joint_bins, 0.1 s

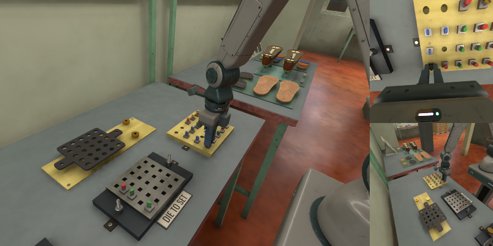R joints 18 32 1 126 -1 22 -22, 440 -119 43, 0 0 -100, 9 -100 0, 10. Torso joints 545. Base. Camera 208 360 448, 48 -69 -55, -78 -62 9

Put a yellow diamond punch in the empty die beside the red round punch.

128 122 128 128 128 134 128 0 128 128 128 128
